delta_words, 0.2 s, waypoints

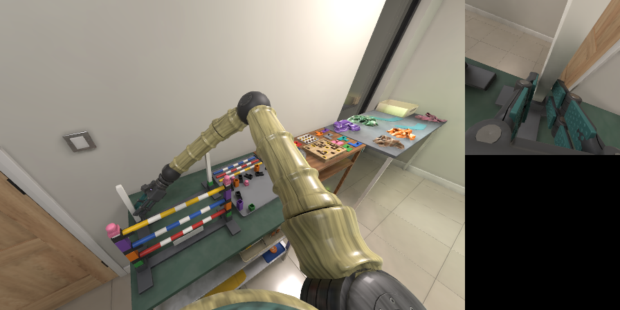R -438 632 450, -64 61 -47, -59 0 80, 25. Base. Camera 744, 0 57 82, 100 0 0

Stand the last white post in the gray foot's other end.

R left 1 down 2 near 1 tipaway 0 open 7 B500500500
